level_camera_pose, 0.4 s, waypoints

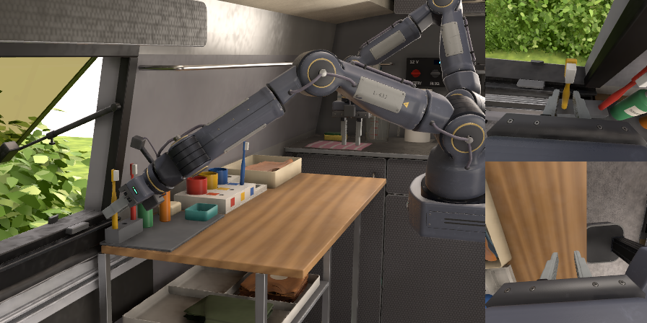R 329 257 1983, 0 100 0, 94 0 -35, 30. L -278 334 1394, -76 58 29, 35 0 94, 26. Base. Camera 1239, 0 16 99, 100 0 0
R582564746500600500594500465030 L430583598424558529535500594026 B500500500

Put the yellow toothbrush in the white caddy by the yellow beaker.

L431583598424558529535500593016
